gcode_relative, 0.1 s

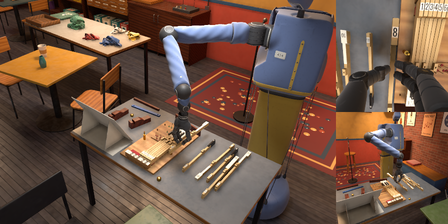R 661 -467 129, 0 0 -100, -22 -97 0, 6, tips 0 -15 176, 15 14 178, -15 14 178. Base. Camera 1999 88 1293, -75 -37 -55, -45 89 2

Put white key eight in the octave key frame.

G91 G1 X6.1 Y-24.9 Z3.4 A-0.1 B-0.3 C0.0 S0.0
